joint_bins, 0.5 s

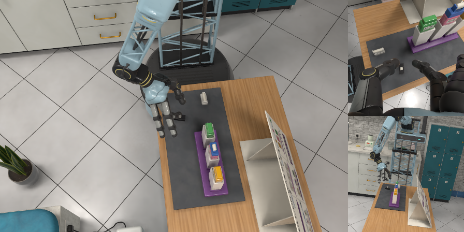R joints 11 71 -23 112 -88 -62 89, 567 -113 141, 23 60 -77, 93 -36 -1, 31, tips 0 -29 175, 30 124 157, 0 26 178, -30 124 157. Torso joints 779. Camera 1148 -178 1229, -45 3 -89, 9 100 -1

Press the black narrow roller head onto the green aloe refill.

133 149 128 109 116 125 117 53 128 128 128 128 128 128 128 128 128 128 128 128 128
